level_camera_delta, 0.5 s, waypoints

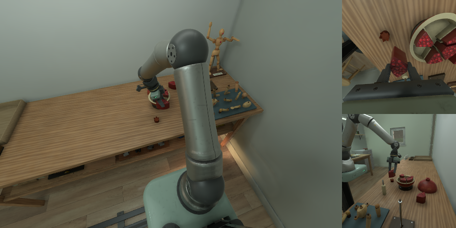R -53 596 550, 32 95 2, -5 0 100, 45. Camera 736, 0 79 61, 100 0 0

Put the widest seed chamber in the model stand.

R475474540500568500490
